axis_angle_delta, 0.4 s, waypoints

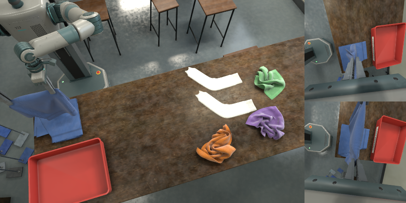R 648 -103 336, 17 9 -98, 98 0 17, 7. L 648 119 336, 17 -8 -98, 98 0 17, 7. Base. Camera 1253 529 1238, -40 8 -91, 27 96 -4

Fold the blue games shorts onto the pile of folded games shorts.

right position: 0.1 0.0 0.0; rotation: -0.36 0.59 0.72 0.6; gripper: 0.4
left position: -0.1 0.1 0.0; rotation: -0.26 0.96 0.13 0.4; gripper: 0.5
base: 0.0 0.0 0.0
